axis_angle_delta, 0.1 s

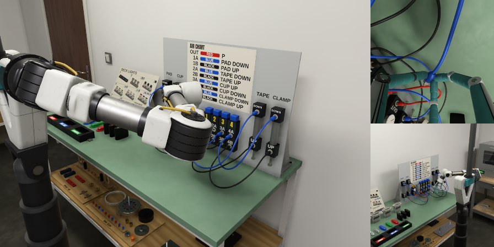R 552 -191 132, 27 37 -89, -75 66 5, 7, tips 0 -15 199, 6 6 198, -3 6 197. Base. Camera -223 -933 668, 67 63 -38, 69 -72 1

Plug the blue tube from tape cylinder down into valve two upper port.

position: 2.6 -0.6 0.8; rotation: -0.06 -0.05 -1.00 12.5; gripper: 0.4; thumb: 0.0 1.8 -0.6; index: -1.1 -1.5 -0.7; middle: 1.2 -1.3 -0.7
base: 0.0 0.0 0.0
